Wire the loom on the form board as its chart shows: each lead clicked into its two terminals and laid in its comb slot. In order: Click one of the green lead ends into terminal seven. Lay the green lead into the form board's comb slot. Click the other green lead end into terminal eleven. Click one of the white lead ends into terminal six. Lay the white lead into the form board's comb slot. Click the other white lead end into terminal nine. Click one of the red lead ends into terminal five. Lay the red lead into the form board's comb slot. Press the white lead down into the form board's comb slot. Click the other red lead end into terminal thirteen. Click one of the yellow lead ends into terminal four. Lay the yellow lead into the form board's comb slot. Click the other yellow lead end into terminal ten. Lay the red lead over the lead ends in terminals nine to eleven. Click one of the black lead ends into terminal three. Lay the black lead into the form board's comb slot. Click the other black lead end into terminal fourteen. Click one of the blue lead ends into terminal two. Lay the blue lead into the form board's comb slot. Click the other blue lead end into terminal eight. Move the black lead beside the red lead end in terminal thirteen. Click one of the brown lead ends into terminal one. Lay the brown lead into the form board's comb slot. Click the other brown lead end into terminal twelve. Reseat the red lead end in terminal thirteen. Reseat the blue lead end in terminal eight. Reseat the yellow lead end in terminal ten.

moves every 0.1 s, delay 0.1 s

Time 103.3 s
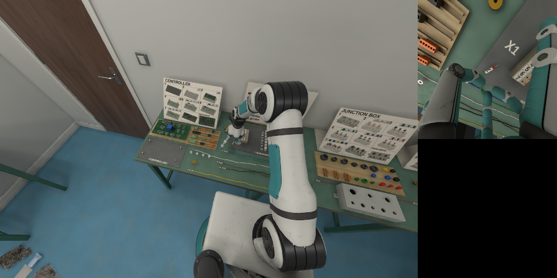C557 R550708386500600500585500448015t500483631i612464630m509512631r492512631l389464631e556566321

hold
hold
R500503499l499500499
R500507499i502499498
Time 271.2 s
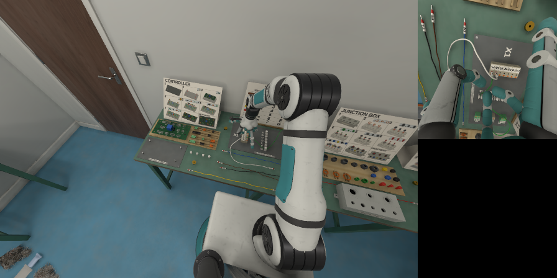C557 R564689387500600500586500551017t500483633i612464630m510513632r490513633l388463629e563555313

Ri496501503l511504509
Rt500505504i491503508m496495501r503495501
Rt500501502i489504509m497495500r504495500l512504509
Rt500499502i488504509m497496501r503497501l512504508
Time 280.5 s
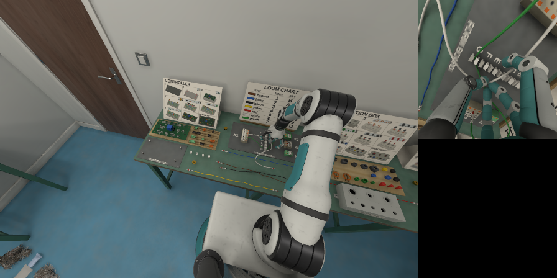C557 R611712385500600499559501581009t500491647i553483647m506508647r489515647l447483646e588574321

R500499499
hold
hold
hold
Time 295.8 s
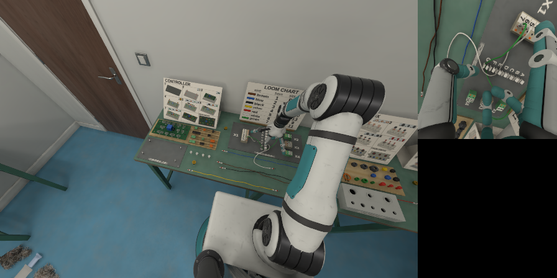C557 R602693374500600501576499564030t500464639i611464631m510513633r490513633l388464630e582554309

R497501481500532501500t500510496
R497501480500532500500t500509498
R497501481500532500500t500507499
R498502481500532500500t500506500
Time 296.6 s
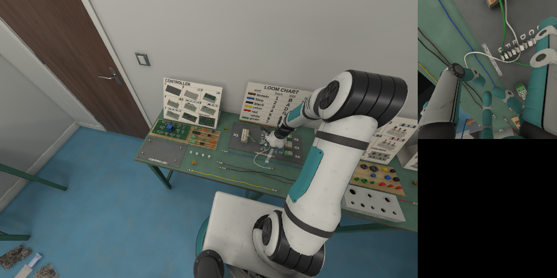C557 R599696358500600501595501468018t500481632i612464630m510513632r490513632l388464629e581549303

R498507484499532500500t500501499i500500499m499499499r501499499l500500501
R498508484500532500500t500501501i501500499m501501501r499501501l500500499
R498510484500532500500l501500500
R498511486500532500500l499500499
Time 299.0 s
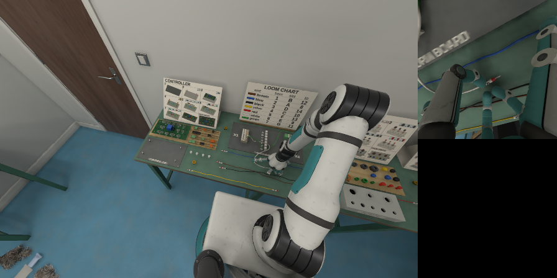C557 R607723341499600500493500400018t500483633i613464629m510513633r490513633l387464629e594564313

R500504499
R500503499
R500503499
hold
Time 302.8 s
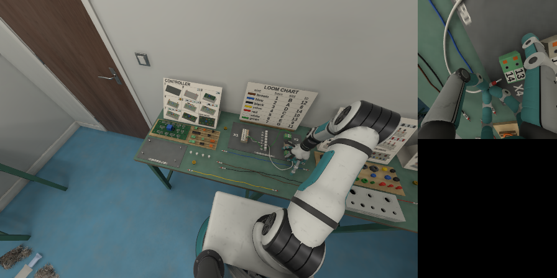C557 R641719353492599490600507496004t500491632i594469643m507509633r493508633l406470643e609575310

hold
R499499499500499500500
R499499500
hold
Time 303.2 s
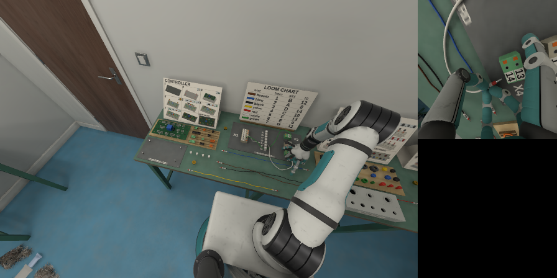C557 R640719353492599490600507496004t500491632i594469643m507509633r493508633l406470643e609574310

hold
hold
R500499501t500504498m496495496r505495495
R501499504501501500500t500506495m495494494r506494493l501500500
R501499505i498501501l503501501
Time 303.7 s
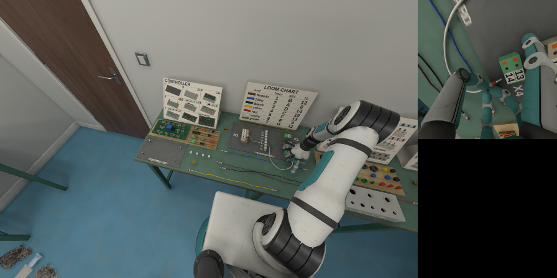C557 R640719353492599490600507496004t500491632i594469643m507509633r493508633l406470643e609575310

R501499504t500507496i497501502m494493494r507493493
R501498503i497501502l502501501
R501497503i497501501l502501501
R501496503500500502500
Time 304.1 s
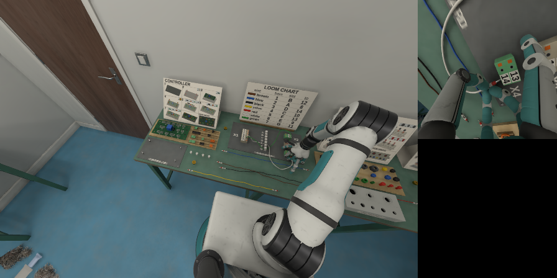C557 R641719355492599491600508496004t500492633i591470644m506509633r493508633l409471644e609575311

R501494504500500505500
R501493504501500506500
R501493505502500506500
R500494505502501507500
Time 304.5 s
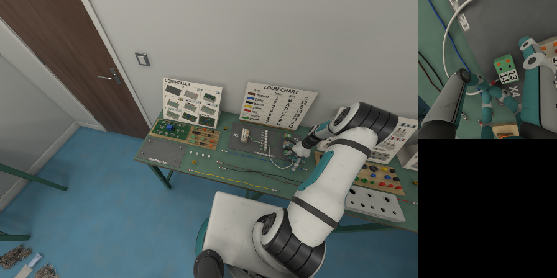C557 R641717356485598491599514496004t500491633i589471645m505509634r493508633l410471645e611576310

R500494505503501507500t500507494m497491492r505494495
R500495504503501505500t500509493i500500501m496491493r506494495
R500495504503500503500
R500496503503500502500
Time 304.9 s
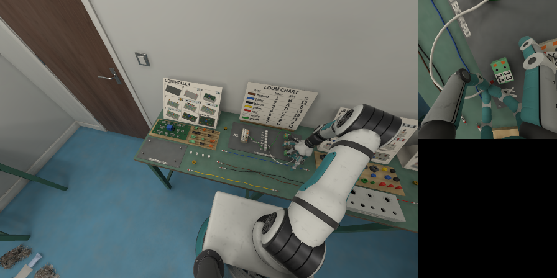C557 R640715358477597494597523495002t500491634i590471645m506506632r493507632l410471645e612577309

R502496503503500501500
R502496503503500500500
R502496504503501500500
R502497504
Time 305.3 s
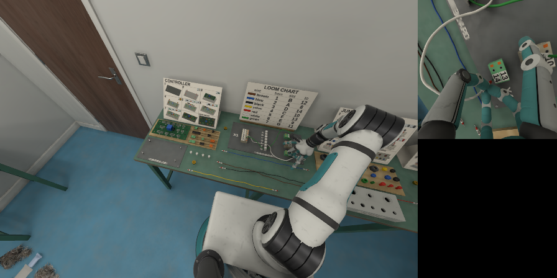C557 R641714360476597498597524496001t500491634i589471645m505505632r493507633l410471645e613577308

R502498504502500500500
R501499504
R500499503
R500499502
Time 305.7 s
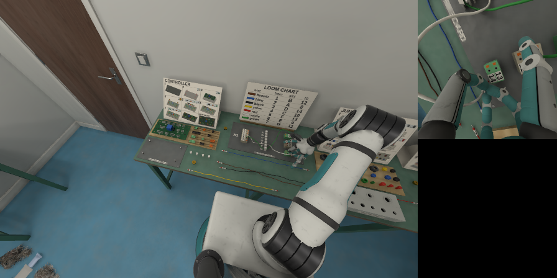C557 R642713362476597500597524496001t500492634i589471645m505504631r493508634l410471645e613577309

hold
hold
hold
hold
R499497496t500510492m495496496r508491492
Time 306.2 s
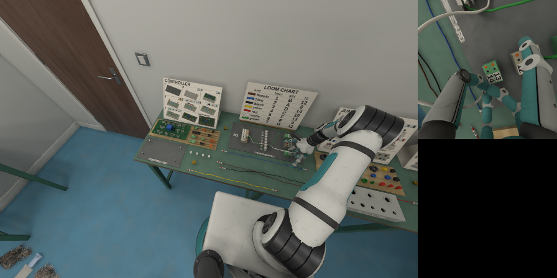C557 R642713362476597500597524496001t500492634i589471645m505504631r493508634l410471645e613577309

R498494492t500510491m495496495
R498488491501501500500
R499483491500502499500t500510491
R501478491500505498500
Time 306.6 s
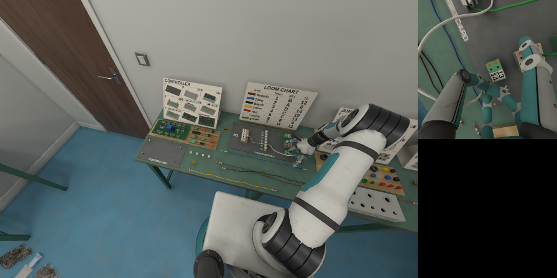C557 R642709359476597501597524495000t500492633i589471645m504504631r493508634l410471645e612572306

R501476491500509497500
R503476496499513497500
R506477505499515496500
R511483520499517495500
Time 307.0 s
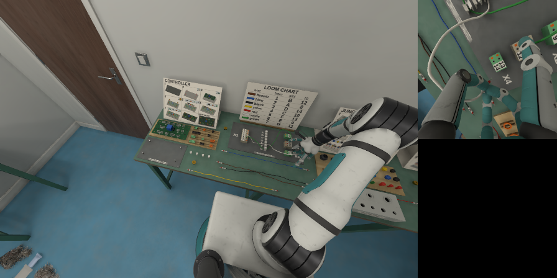C557 R643699358482598504596519478000t500492633i589471646m505504631r493508634l410471645e609564302

R514488533498518495500
R514491538497519495500
R512492538498518495500
R508495535498517495500
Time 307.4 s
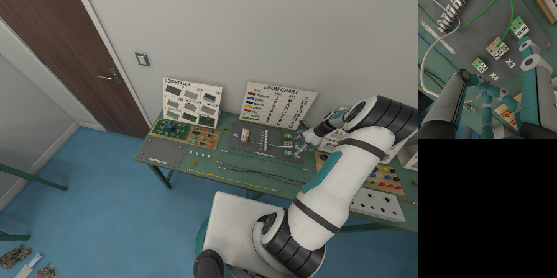C557 R650695374490599505587511452000t500492633i589471646m505504631r493509634l410471645e608569307

R503498533498516496500
R499500532498515496500
R497501532498514496500
R497501532498514496500
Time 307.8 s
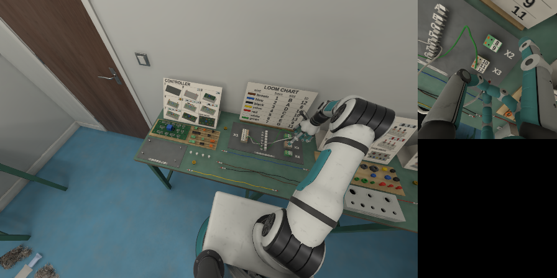C557 R650695386496600503576505435000t500492633i589471646m505504631r493509634l410471645e605577314

R497501530498513497500
R498501518499508498500
hold
hold
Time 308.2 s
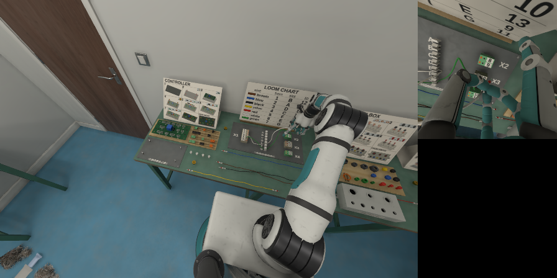C557 R650696396500600500565500424000t500492633i589471646m505504631r493509634l410471645e604585318

hold
R499499499500500500500
hold
hold
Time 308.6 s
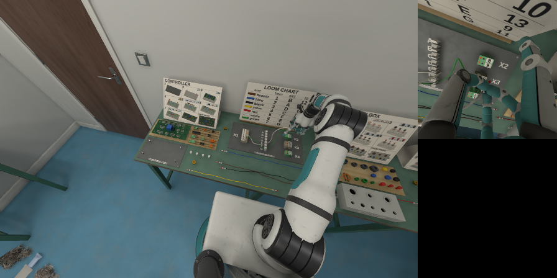C557 R649696396500600500565500424000t500492633i589471646m505504631r493509634l410471645e604584319

R503500502499512505500
R506501504498524509500
R507502504498528511500
R507501504500528511500
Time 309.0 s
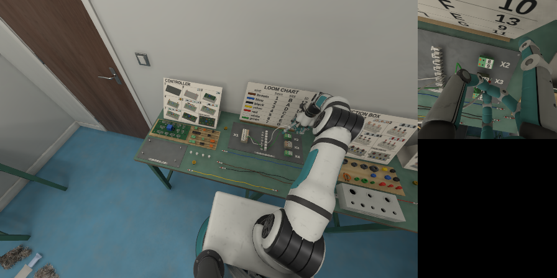C557 R651696398489599499542504409000t500492633i589471646m505504631r493509634l410471645e608593319

R506501504501528511500
R505502503502528511500
R504503502503527510500
R504504502504525509500
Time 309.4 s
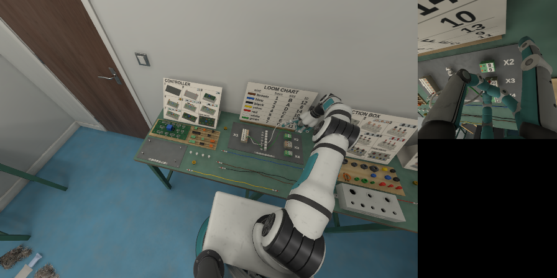C557 R652697400476597507506509401000t500492633i589471646m505504631r493509634l410471645e613600317

R502511501503517506500
R499518501502508503500
R493520500
R489517499
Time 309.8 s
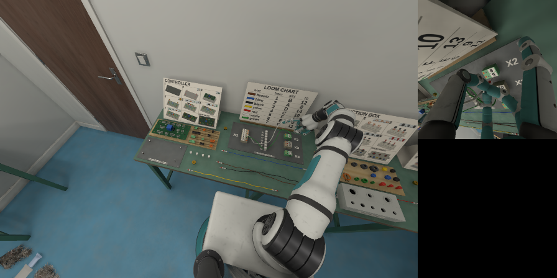C557 R653703401471594516484511402000t500492633i589471646m505504631r493509634l411471645e614603317

R486512497
R486507496
R491502497
hold
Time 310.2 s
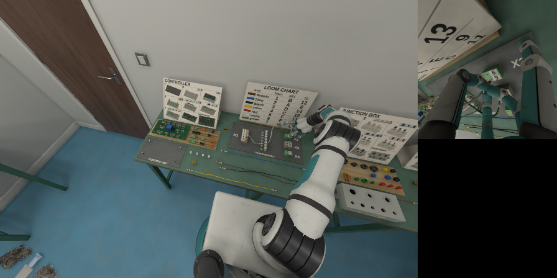C557 R648708401471595516484512402000t500492633i589471646m505504631r493509634l411471645e613601317

hold
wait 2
R497502498
R494504498
R494504498
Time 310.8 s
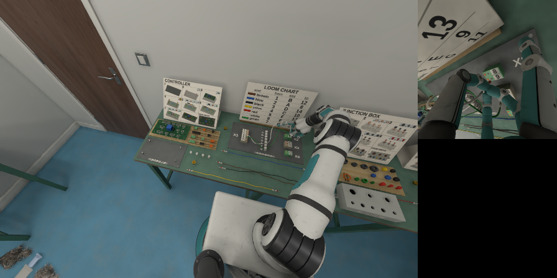C557 R647709400471595516484511402000t500492633i589471646m505504631r493509634l411471645e612600318

R496502498
R497502497
R498502497
R499502498
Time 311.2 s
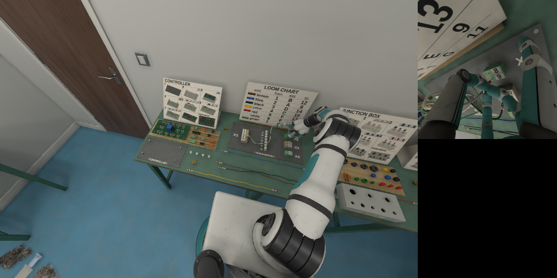C557 R645711400471595516484511402000t500492633i589471646m505504631r493509634l411471645e612600318

R501502499
R502502499
R503502498
R503502497
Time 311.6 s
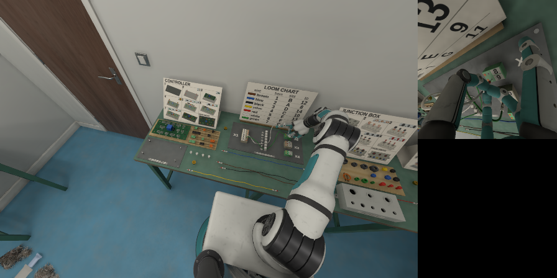C557 R646711400471594516484512402001t500492633i589471646m505504631r493508634l411471645e613601318

R502502496
R501501497
hold
hold
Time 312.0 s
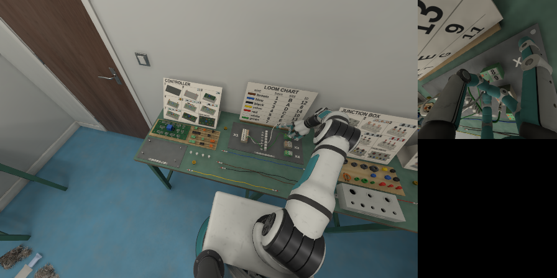C557 R647712399471594516484512402001t500492633i589471646m505504631r493509634l411471645e613601318

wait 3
Rt500514488i500500499m493493493r510487488
R499502499t500515487m493492492r510487487
R499504499m492492491
R499506499t500515486
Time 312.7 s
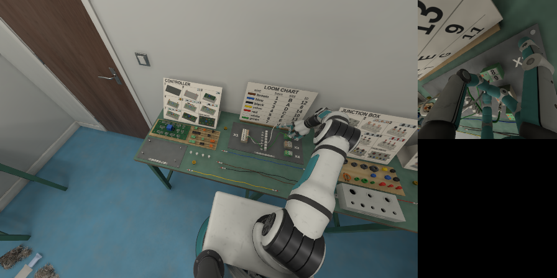C557 R647712400471594516484512402000t500492633i589471645m504504631r493509634l411471645e613602318

R500506499
R499507499
R499506499
hold
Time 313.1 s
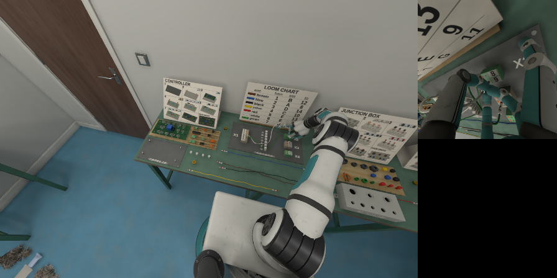C557 R647713400471594516484512402000t500492633i589471645m504504630r493509634l411471645e613603318

R499504498
hold
R499504497
hold
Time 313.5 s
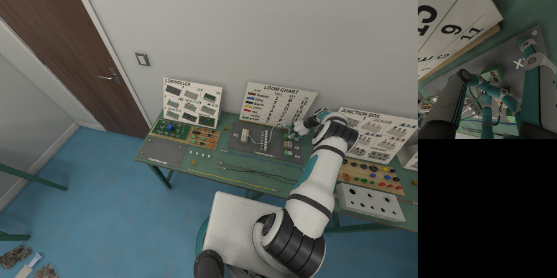C557 R647713400471594516484512402000t500492633i589471645m504504630r493509634l411471645e613603318

R500504498
hold
hold
R499504498
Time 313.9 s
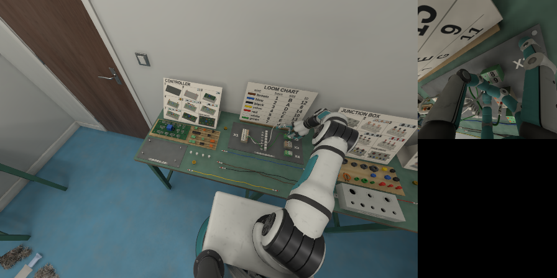C557 R647713400471594516484512402000t500492633i589471645m504504630r493509634l411471645e613603318

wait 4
R499503499
R499502499
R500499499
R500497499
hold
R500497499
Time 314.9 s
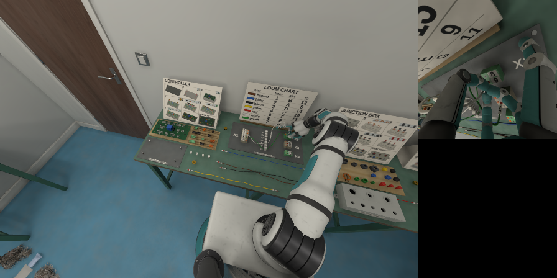C557 R646713400471594516484511402000t500492633i589471645m504504631r493509634l411471645e613603318

hold
hold
Rt500513488i502499499m494493493r509488488l498499499
Rt500504493i509497495m498500497r505495493l490496495
Rt500494498i518494490m504507501r499502497l483494490
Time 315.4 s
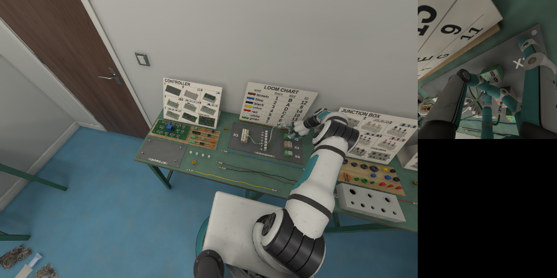C557 R646713399471595516484511402000t500492633i590470644m504504631r493509634l409471644e613602318

Rt500491499m505510502r497505498l484495489
Rt500490501i512496491m505509503r496505499l488496491
Rt500495501r497505500l491497493
Ri506498494r498503500
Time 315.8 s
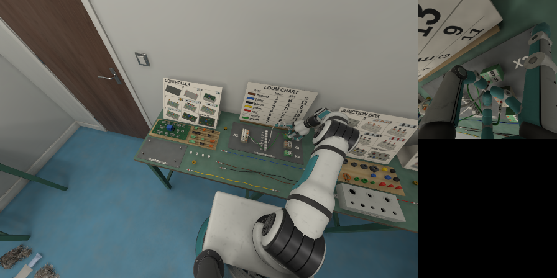C557 R647713400472595516484512402018t500482632i608465634m510513633r490514632l389464631e613602318

Ri506498494r499502500
R499497498t500501500i505499495
R499493498i502499498r500501501l498499498
R500487499i502499498r500500501
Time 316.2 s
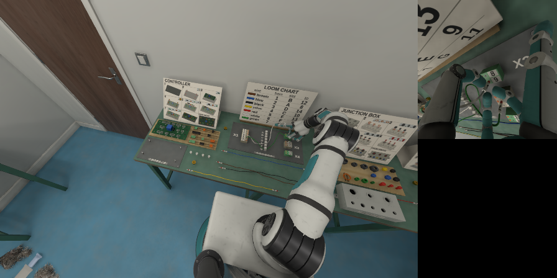C557 R646712399471595516484511402019t500483632i609465633m510514633r489515632l389464631e613601318

R500483499
R499485499i504499496r501499500
Rr501499500
Rr501499500
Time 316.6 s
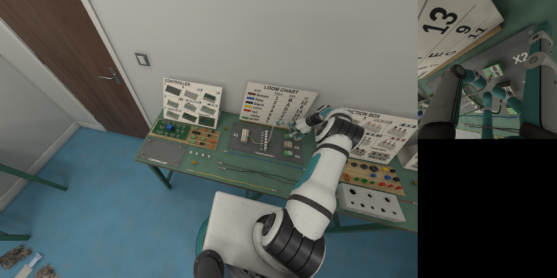C557 R647707400472595516484512402019t500483632i609464633m510514633r489515633l387463629e612597317

Ri502499498
hold
hold
Ri504499496
